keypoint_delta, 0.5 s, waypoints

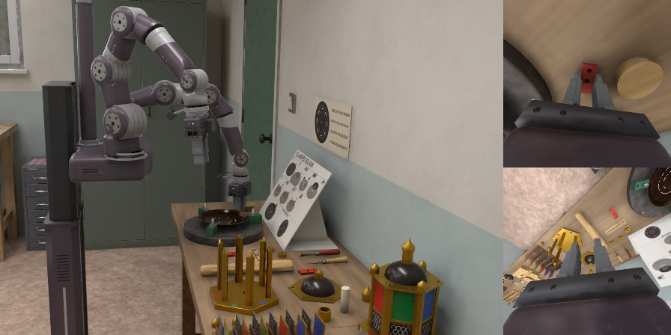R -136 311 1501, 10 99 -3, 27 0 96, 27. L -32 638 2048, 0 100 0, 55 0 83, 24. Base. Camera 1470, 1 22 98, 100 -3 0

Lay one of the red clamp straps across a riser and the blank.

R500500500 L484453478488499479514499519 B500500500
